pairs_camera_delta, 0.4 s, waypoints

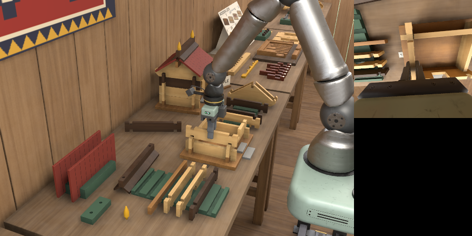R 122 56 1425, -1 90 44, 39 -40 83, 11. Base. Camera 787, 1 -90 -45

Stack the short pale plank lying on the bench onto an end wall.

position x=+0 y=+12 z=+6 rotation rx=+0.6 ry=-0.2 rz=+0.1 grip=-11
